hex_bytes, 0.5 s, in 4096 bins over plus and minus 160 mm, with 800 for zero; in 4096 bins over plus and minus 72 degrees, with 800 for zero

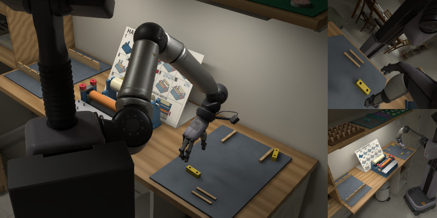R 118 820 1028, 0 100 0, -74 0 -67, 74, tips 13 -4 105, 20 83 105, 5 83 106, -8 34 55. Base. Camera 1779, 1 54 84, 100 -2 0

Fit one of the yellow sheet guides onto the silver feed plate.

80880788C80080080016D800800800800800800800800800800800800800800800
